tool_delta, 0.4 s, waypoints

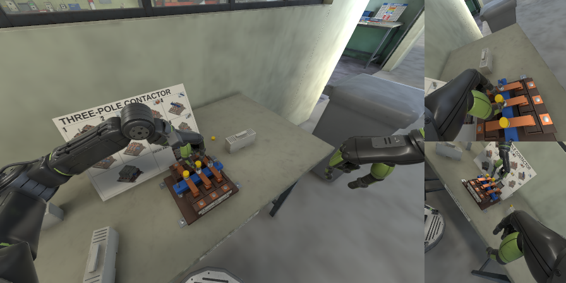R 303 323 205, 0 100 0, -86 0 52, 18, tips 15 24 124, 15 70 125, 6 44 74, -10 40 66, -21 39 60. L -48 396 318, 17 97 -16, -67 0 -74, 6, tips 15 -31 124, 15 -61 126, 7 -44 68, -10 -41 60, -22 -40 54. Base. Camera 535, 0 69 72, 100 0 0

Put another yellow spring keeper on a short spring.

R500500500500500500499t500500500i500499500m500500500r500500500l500500500 L498500507499499500494t500496499i500504499m500500499r500500500l501500499 B500500500
